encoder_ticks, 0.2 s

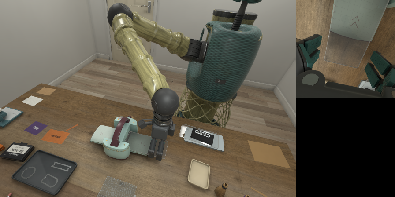R joints 127 44 47 104 113 70 -45, 740 -262 834, -1 0 -100, -100 -2 1, 104. Torso joints 453. Camera 1115 -222 1370, -76 -19 -62, -29 96 5
3492,2550,2579,3229,3330,2849,1532,104,453

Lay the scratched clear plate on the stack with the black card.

3485,2550,2575,3231,3323,2840,1535,104,453
